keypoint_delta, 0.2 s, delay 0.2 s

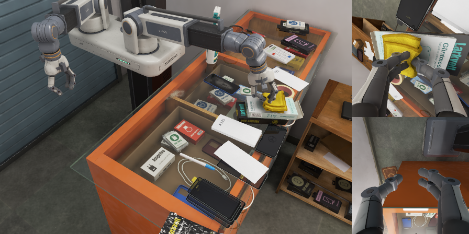R -435 725 891, 0 100 0, 50 0 87, 30, tips 0 -24 145, 12 23 146, -12 23 146. L 361 733 850, 39 92 -3, -92 40 7, 1, tips 0 10 146, 12 -8 147, -12 -9 147. Camera 825, 1 70 71, 100 -1 0

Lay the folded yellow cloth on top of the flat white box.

R500500500502500504498500496t500501500i500499500m500500500 L491509500504498500496502500t500481491i500515493m500515494
